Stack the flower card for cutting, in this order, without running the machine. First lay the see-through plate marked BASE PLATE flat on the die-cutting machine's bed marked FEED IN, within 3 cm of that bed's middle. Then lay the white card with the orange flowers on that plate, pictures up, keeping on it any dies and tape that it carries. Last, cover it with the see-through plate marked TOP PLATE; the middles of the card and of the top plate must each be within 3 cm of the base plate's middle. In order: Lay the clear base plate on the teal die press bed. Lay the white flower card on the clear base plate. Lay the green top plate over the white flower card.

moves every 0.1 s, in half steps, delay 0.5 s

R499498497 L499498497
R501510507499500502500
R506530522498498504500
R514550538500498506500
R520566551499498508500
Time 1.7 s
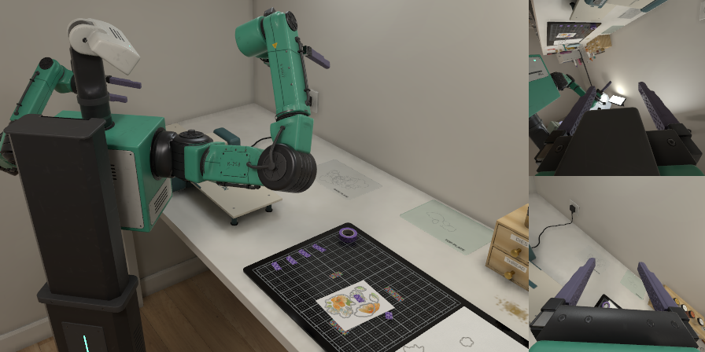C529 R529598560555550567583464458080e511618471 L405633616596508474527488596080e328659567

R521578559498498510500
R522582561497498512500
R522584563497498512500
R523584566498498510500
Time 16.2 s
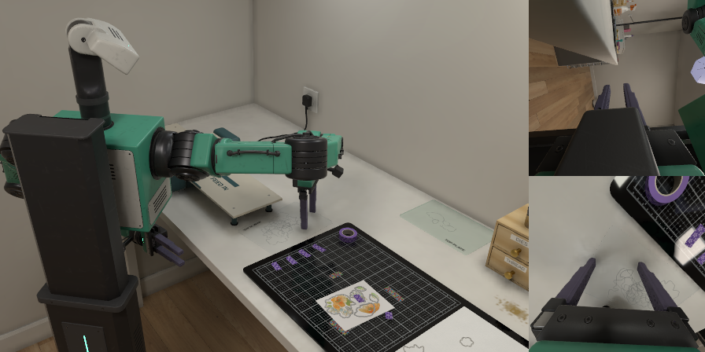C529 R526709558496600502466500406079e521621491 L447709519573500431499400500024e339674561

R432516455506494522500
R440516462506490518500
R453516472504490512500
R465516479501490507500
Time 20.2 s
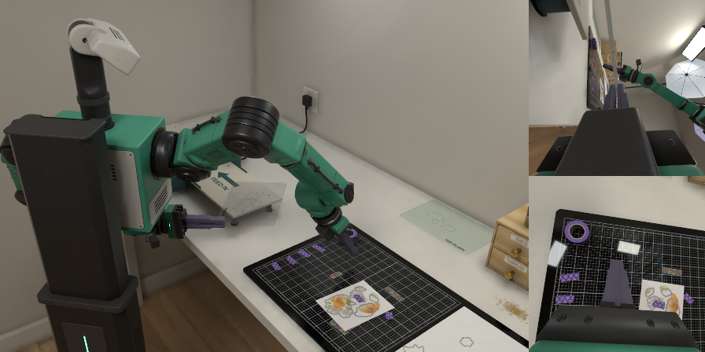C529 R556700511550583524560487421000e495590472 L477687531600494496494400501002e347681556

R484498439491468490500e521506524 L516502535500470504500
R484498439489468489500e525510523 L515504532500468504500
R484498439489468489500e529518519 L514506529501468503500
R482498439490468492500e531524515 L516510524500470500500
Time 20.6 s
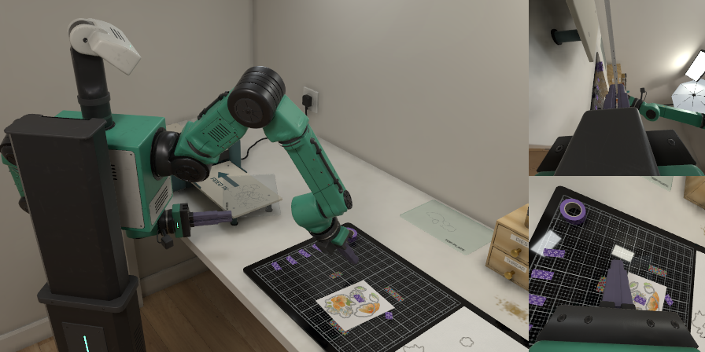C529 R554700502551581531573479436000e497585482 L480688538599497517497400500002e351685551

R481496440492470492500e532528511 L518512520500470500500
R484496446492472492500 L514510519500472500500
R484498455493476495500 L510508517500476500500
R487498462495480496500 L507508514500480500500
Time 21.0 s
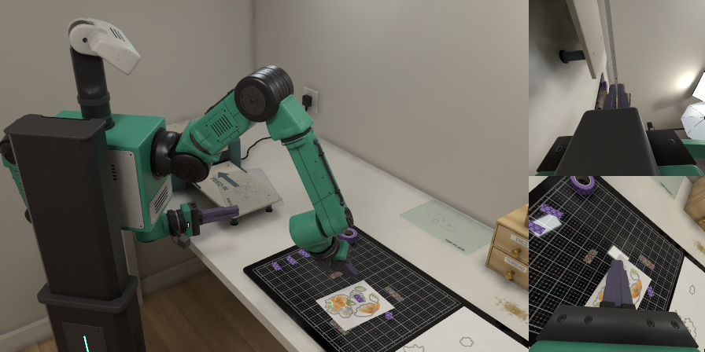C529 R551700489549579537584468457000e502587487 L484689546592501540501400500002e358690542

R489498469495484496500 L505504509501486498500
R492498482 L502500505
L499500502500498500500
R497498501500500500500
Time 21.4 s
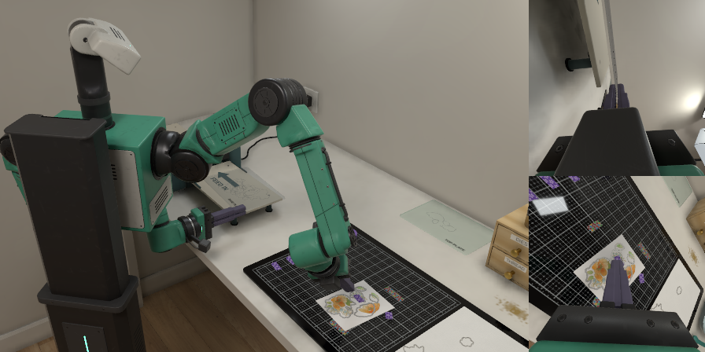C529 R547699475543579544590461481000e507592487 L488692551580501560501400501002e367692532

L497498501502500501500
L500498500
L498500499
L494506498501506498500
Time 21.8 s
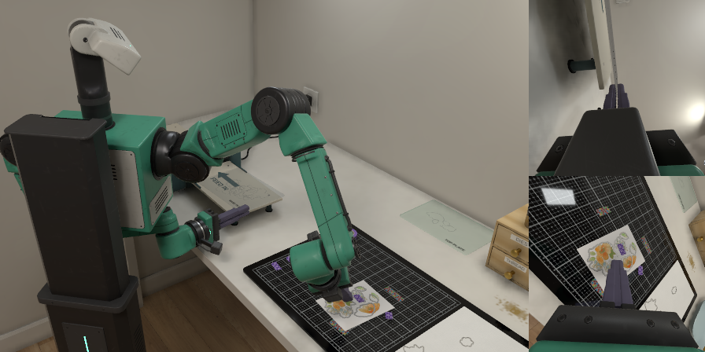C529 R546699470541579545591459488000e508594485 L489693552575501566500400501002e371691529

L493512497501510498500
L494514498502508501500
L496514500
L498510499
